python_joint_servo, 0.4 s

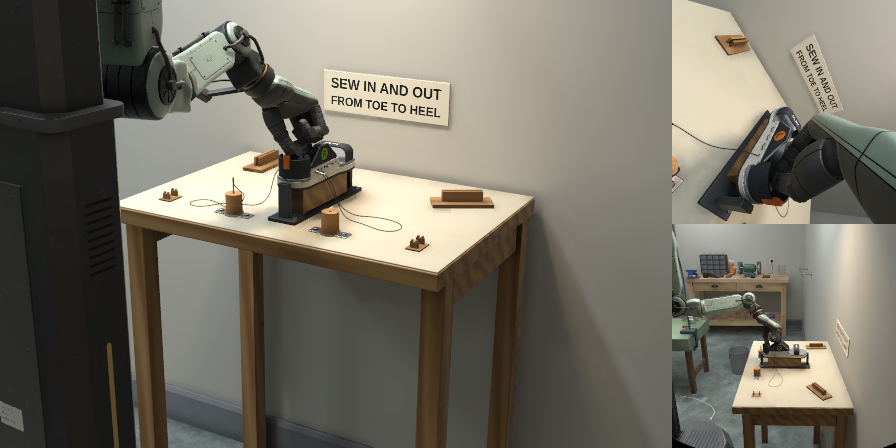R joints -18 -5 102 -33 -67 14, 532 28 909, 0 -43 -91, 100 1 0, 0, tips 20 43 149, 21 69 150, 8 52 89, -13 48 80. Torso joints 817. Base. Camera -889 -977 1380, 79 52 -33, 55 -83 1
arm.servo_j([-0.313, -0.087, 1.774, -0.576, -1.175, 0.238])
arm.gripper.move(0.000)
arm.move_thumb(0.020, 0.043, 0.149)
arm.move_index(0.021, 0.069, 0.150)
arm.move_middle(0.008, 0.052, 0.089)
arm.move_ring(-0.013, 0.048, 0.080)
torso.move(0.817)
base.move(0.000, 0.000, 0.000)

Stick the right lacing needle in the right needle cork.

arm.servo_j([-0.251, -0.091, 1.939, -0.468, -1.271, 0.116])
arm.move_thumb(0.020, 0.042, 0.149)
arm.move_middle(0.008, 0.052, 0.090)
arm.move_ring(-0.013, 0.048, 0.079)
